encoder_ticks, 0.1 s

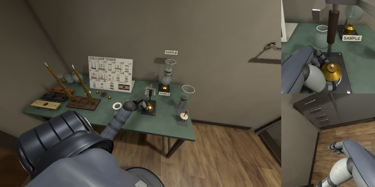R joints -21 61 72 121 81 -95 96, 387 -499 397, 63 59 -50, 42 -81 -42, 96, tips 15 -12 123, 21 106 124, 4 106 125, -13 107 122, -28 104 102. L joints -8 14 8 117 14 -58 56, 512 288 41, 44 -47 -77, -73 -68 0, 32, tips 15 -14 124, 15 -77 125, 6 -45 63, -10 -43 56, -22 -42 50. Torso joints 614. Head 38 44. Camera 114 51 628, 56 44 -70, 62 -79 0
1811,2741,2871,3419,2968,971,3135,96,15,-12,123,21,106,124,4,106,125,-13,107,122,-28,104,102,1957,2203,2142,3376,2209,1391,2685,32,15,-14,124,15,-77,125,6,-45,63,-10,-43,56,-22,-42,50,614,2483,2554

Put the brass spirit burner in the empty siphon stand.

1811,2741,2871,3419,2968,971,3135,96,15,-12,123,21,106,124,4,106,125,-13,107,122,-28,104,102,1954,2203,2143,3375,2210,1394,2684,18,16,-20,124,16,-71,125,6,-45,63,-10,-42,56,-22,-42,50,614,2482,2554
